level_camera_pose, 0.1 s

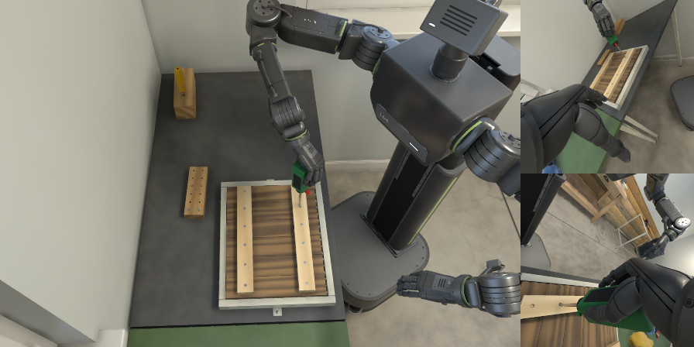R 127 991 631, -13 97 -19, 83 0 -56, 35, tips 20 5 104, 21 53 108, 1 52 108, -12 50 102, -28 45 93. L 372 975 307, -1 100 0, 88 1 -47, 81, tips 13 10 103, 18 -89 104, 3 -90 105, -11 -90 102, -24 -88 86. Base. Camera 1993, 0 84 54, 100 0 0
R532748408487597481583500444035t500500500i500500500m500500500r500500500l500500500 L593744327499600500588501453081t500500500i500500500m500500500r500500500l500500500 B500500500

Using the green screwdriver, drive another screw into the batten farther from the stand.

R532750407486597482583501444020t497516498i497487496m501494498r501495498l505499500 L593744327500600500588500453081
